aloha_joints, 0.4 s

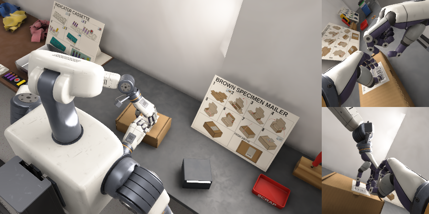R joints 12 15 -74 109 99 69 -87, 442 58 145, 87 17 -47, 48 -5 87, 14, tips 18 26 107, 17 68 108, 6 43 74, -10 40 66, -21 39 60. L joints 69 42 -89 100 91 -47 -31, 494 71 97, 0 0 -100, -14 99 0, 32, tips 15 -23 124, 21 -70 125, 4 -70 125, -12 -71 121, -27 -73 109. Torso joints 767. Base. Camera -204 -427 1134, 59 35 -73, 57 -82 6
[1.209, 0.732, -1.558, 1.746, 1.583, -0.815, -0.545, 0.33, 0.015, -0.023, 0.124, 0.021, -0.070, 0.125, 0.004, -0.070, 0.125, -0.012, -0.071, 0.121, -0.027, -0.073, 0.109, 0.209, 0.262, -1.298, 1.896, 1.728, 1.212, -1.518, 0.15, 0.018, 0.026, 0.107, 0.017, 0.068, 0.108, 0.006, 0.043, 0.074, -0.010, 0.040, 0.066, -0.021, 0.039, 0.060, 0.767, 0.000, 0.000, 0.000]

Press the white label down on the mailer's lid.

[1.196, 0.727, -1.576, 1.734, 1.577, -0.789, -0.555, 0.33, 0.015, -0.023, 0.124, 0.021, -0.070, 0.125, 0.004, -0.070, 0.125, -0.012, -0.071, 0.121, -0.027, -0.073, 0.109, 0.210, 0.261, -1.297, 1.893, 1.730, 1.211, -1.517, 0.15, 0.018, 0.026, 0.107, 0.017, 0.068, 0.108, 0.006, 0.044, 0.073, -0.010, 0.040, 0.066, -0.021, 0.039, 0.060, 0.767, 0.000, 0.000, 0.000]
